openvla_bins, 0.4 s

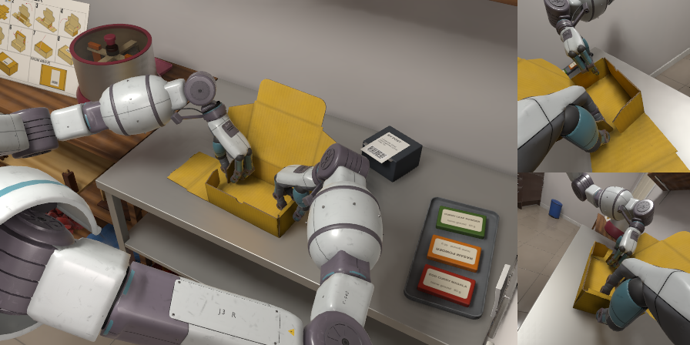R 79 92 1453, -4 71 70, -66 -55 52, 5, tips 20 38 153, 31 69 153, 8 57 83. L -71 7 1596, -2 75 66, -81 -40 43, 0, tips 21 -49 152, 26 -66 153, 6 -67 153. Base. Camera 1085, -2 -75 -66

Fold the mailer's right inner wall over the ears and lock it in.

130 127 126 146 119 139 9 127 127 128 128 126 127 128 127 128 128 128 128 128 128 128 0 128 128 128 128 128 128 128 128 128 128 128 128
